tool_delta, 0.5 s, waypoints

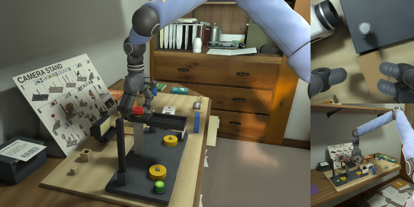R -64 383 787, 2 100 2, -58 3 -81, 47, tips 0 -35 164, 15 35 165, -15 34 165. Base. Camera 461, 0 39 92, 100 0 0

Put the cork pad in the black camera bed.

R490523537497499451507t500496499i500502499m500503499 B500500500
